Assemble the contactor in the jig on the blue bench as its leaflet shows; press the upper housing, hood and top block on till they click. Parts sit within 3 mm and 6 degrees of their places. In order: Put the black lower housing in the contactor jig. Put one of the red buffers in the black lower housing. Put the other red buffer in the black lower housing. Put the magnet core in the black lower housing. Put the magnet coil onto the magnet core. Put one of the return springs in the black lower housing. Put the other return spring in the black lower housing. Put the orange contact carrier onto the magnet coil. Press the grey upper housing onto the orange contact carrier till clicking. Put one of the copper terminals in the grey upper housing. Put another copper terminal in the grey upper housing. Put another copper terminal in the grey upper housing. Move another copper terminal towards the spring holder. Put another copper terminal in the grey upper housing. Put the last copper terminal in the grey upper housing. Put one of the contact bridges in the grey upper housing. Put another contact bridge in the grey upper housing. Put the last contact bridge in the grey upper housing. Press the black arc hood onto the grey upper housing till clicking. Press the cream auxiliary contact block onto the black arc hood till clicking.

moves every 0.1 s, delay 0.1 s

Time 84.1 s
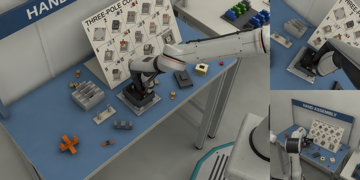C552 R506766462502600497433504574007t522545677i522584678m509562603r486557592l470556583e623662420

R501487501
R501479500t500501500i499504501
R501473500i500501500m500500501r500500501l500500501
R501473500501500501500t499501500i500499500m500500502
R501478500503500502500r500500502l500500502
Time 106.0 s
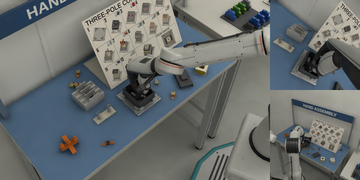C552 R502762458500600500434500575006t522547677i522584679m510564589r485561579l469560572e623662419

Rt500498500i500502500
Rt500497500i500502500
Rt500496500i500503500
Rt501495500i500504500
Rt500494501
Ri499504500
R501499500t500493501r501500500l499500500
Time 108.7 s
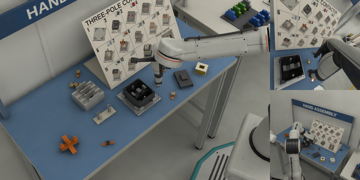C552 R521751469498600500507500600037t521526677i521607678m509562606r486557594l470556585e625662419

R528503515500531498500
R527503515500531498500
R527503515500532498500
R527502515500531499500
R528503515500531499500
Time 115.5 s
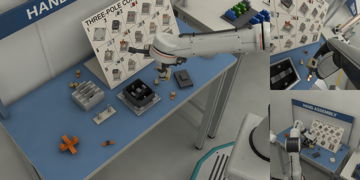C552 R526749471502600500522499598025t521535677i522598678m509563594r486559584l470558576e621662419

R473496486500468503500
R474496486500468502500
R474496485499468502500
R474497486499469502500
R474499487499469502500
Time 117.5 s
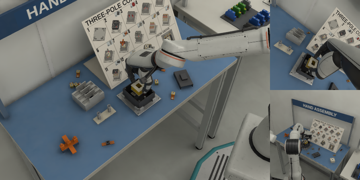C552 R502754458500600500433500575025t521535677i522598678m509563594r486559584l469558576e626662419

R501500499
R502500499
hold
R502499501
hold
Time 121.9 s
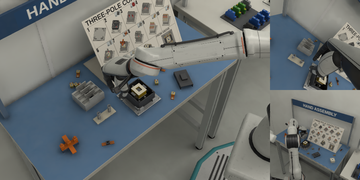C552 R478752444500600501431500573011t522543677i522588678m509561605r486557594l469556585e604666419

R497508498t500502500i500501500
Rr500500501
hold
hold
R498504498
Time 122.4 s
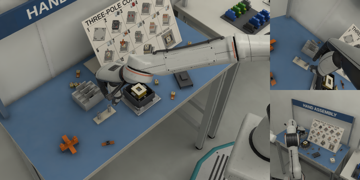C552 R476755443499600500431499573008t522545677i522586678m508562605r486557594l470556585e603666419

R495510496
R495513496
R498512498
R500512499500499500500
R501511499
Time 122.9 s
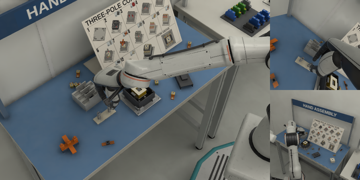C552 R473761441500600500431499572008t522545677i522586678m508562605r486557594l470556585e599667418

R501506500
hold
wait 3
Rt500503500i501498500
Rt500505500i501495500
hold
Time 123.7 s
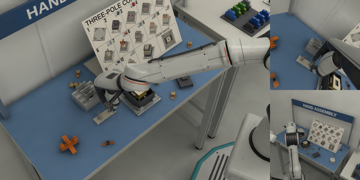C552 R473763441500600500431500572007t522546677i523586678m508562605r486557594l470556585e599668418

Rt499504500i500495500
Rt500504500i500495500
Rt500502499i500498499m500500499r500500498l500500499
Rm500500497r500500497l500500498
R502498500i500499499m501500496r500500496l500500497
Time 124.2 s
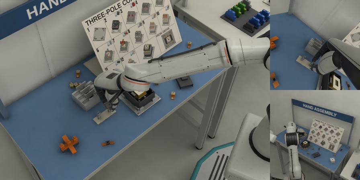C552 R473763441499600500431500572000t521550677i523581679m508562605r486557594l470556584e599668418

R501497500r500501497
R501493500m500500497r500501497l500501498
R501490501
R501486501
R501485500
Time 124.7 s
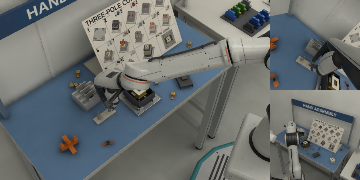C552 R473761441499600500431499572001t521550676i523582678m509562600r486558589l469556581e600667418

R502486500
R501489500
R501494501
hold
hold
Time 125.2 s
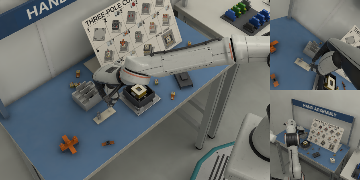C552 R473755441499600500431499572001t521550676i523582678m509562600r486558589l469557581e601667418

hold
R501492500
R503484502
R511477511500501500500
R521477521
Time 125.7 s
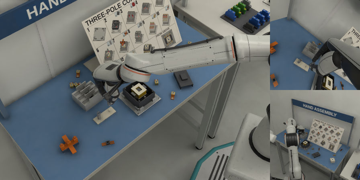C552 R475750443500600500431499573001t521550676i523582678m509562600r486558589l469557581e604666419

R530481530
R536488536500501500500
R536493537
R533498534500501499500
R524508524500501499500
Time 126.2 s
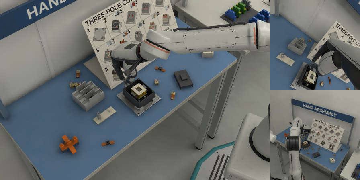C552 R491744459499600500432499573001t521550676i523582678m509562600r486558589l469557581e617663420

R514516514
R506518506
R502514502
R501508500
hold
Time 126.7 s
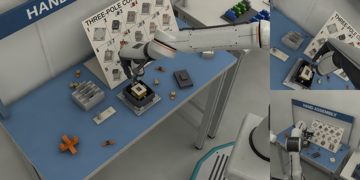C552 R496752465500600500432500574001t521550676i523582678m509562600r486558589l469557581e620662420

hold
hold
R500501500
R500504499
R501506499500501500500
R501505500
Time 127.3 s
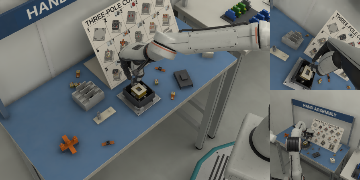C552 R496753465500600500432500574001t521550676i523582678m509562600r486558589l469557581e619662420

R501504501
R501503501
R501502500
hold
hold
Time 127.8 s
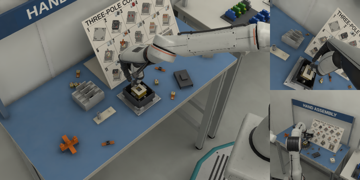C552 R496755465500600500433500574001t521550676i523582678m509562600r486558589l469557581e619663421

hold
Rt500501500
Rt499500500i500499500
Rt500499500i500501500
Rt500498500i500502500
Rt501497500i500503500
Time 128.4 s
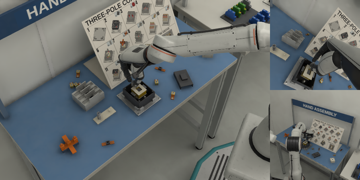C552 R496755465500600500433500574002t521549676i523582678m509562600r486558589l469557581e619663421

Rt500497500i499503500
Rt500499500i499504500m500500502r500500502l500500501
Rm500500503r500500503l500500502
R501494501m500500503
R502486501m500500503r500500502l500500502
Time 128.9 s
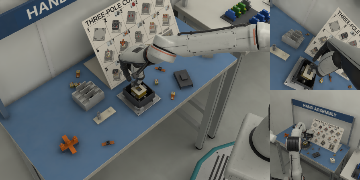C552 R496755465500600500433500574006t521546676i522585678m509562602r486558590l469557582e619663421

R504481503r500499502l501499502
R507482506
R507488506m500500501
R504495503
hold
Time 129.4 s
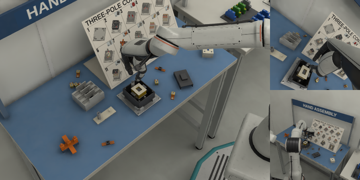C552 R498748467500600500433500574007t521546676i522587678m509562605r486557593l470556584e622662420

hold
R497497496t500499500i500501500
R492495490
R482496481500499500500
R474500473
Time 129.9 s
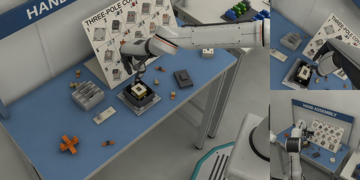C552 R496747465500600500433500574008t521546676i522587678m509562605r486557593l470556584e621662420

R467503467500499500500
R464504464
R463504462500499501500
R464505462
R468508467
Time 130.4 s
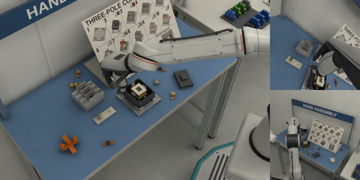C552 R478748447500600501432500573008t521545676i522587678m509562605r486557593l470556584e606665419

R474510474499499501500
R485512484499499501500
R495511493
R501506500
R502501501
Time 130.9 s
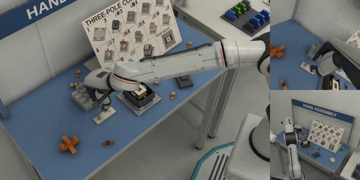C552 R466754435500600501431500573008t521545676i522587678m509562605r486557593l470556584e594670417

hold
hold
R497503498
R494508495
R495512495
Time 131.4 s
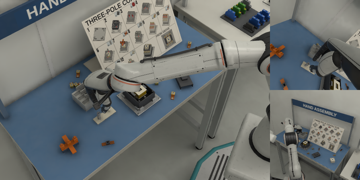C552 R466755434499600500431499573008t521545676i522587678m509562605r486557593l470556584e594670417

R498513498
R501512500
R502510500
R501505500
R501502500
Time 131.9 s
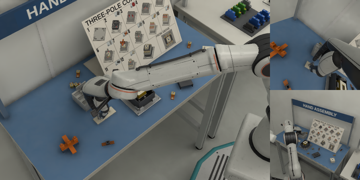C552 R464763433499600500431500572008t521545676i522587678m509562605r486557593l470556584e591671416

hold
hold
Rt500502500i500497500
Rt500505500i500495500
hold
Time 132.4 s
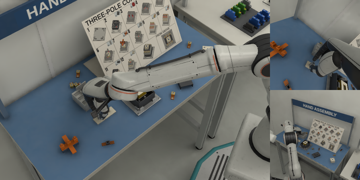C552 R464763433499600500431499573007t521546676i522586678m509562605r486557593l470556584e591671416

Rt500504500i500495500
Rt500504500i501495500
Rt500501500i500499500
Rt500502499i500498499m500500498r500500499l500500499
R502498501m500500496r499501497l500500497
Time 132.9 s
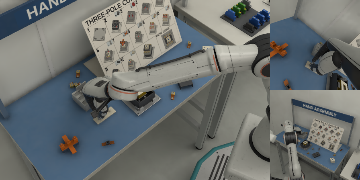C552 R464763433499600500431499573001t521550677i523582679m509562605r486557593l470556584e591671416

R502497501t500504499i500496499m500500496
R501493500m500500497r500501497
R501489500
R501486500
R501485501m500500499r500500499l501501499
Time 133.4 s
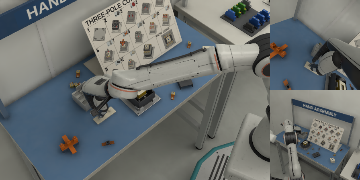C552 R464760433499600500431499573000t521550677i522581679m509562601r486558590l469556581e591671416

R501486501
R502488501
R502493500
hold
hold
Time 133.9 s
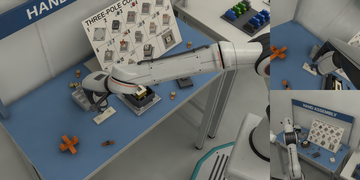C552 R464755433499600500431499573001t521550677i522581679m509563600r486558589l470557580e593670416

hold
R507494503
R514489506
R528485512
R540484517
R548482521500501500500
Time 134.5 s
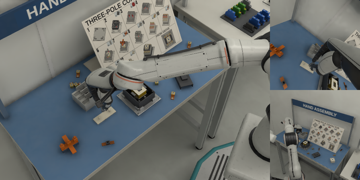C552 R470752435499600500431499573001t521550677i522581679m509563600r486558589l470557580e599668417

R551482522
R552483522500501499500
R552485522500501498500
R547491520500501498500
R538499517
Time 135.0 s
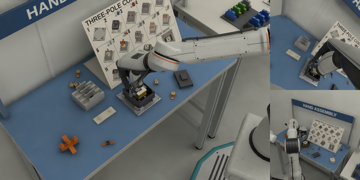C552 R497743447498600500432499573001t521550677i522581679m509563600r486558589l470557580e626662418

R522511510
R508521504
R501523501
R500518500
R500509500
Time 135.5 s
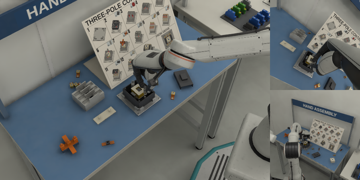C552 R508749452499600500432500574001t521550677i522581679m509563600r486558589l470557580e634662417

hold
hold
R501501500
R502504500
R502505500
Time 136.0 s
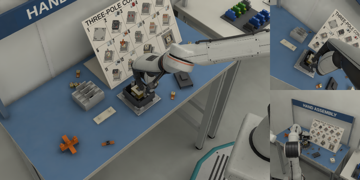C552 R507752452500600500433500574001t521550677i522581679m509563600r486558589l470557580e633662417

R501505500
R500505500
R500504500
R501502500
hold
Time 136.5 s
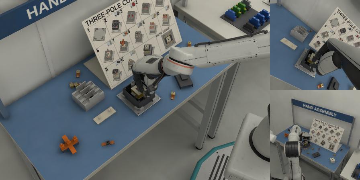C552 R507755451500600500433500574001t521550677i522581679m509563600r486558589l470557580e632662417

hold
Rt501503499
Rt500501500i500499500
Rt500499500i500501500
Rt500499500i500502500
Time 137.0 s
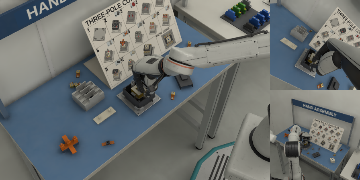C552 R508755451500600500433500574001t521549677i522581679m509563600r486558589l470557580e632662417

Rt500498500i500503500
Rt500498500
Rt500496500i499505500
Rt500498500i499505500
Ri499505500
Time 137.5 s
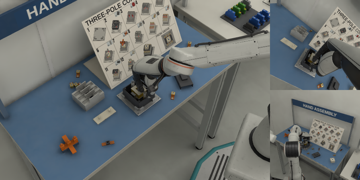C552 R508755451500600500433500574007t521546677i522585678m509563600r486558589l470557580e632662417

Ri499502500
R501498501
R501491501
R502483502i500501500m500500502r500500501l500500501
R505481505m500500503r500500503l500500502
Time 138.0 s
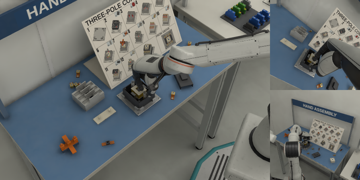C552 R508753452500600500432500574008t521545677i522587678m509563600r486558589l470557580e633662417

R508485506i500500499
R506492504i500499500m500500503r500500503l500500502
R502497502r500499502l500499502
Rm500499502
hold
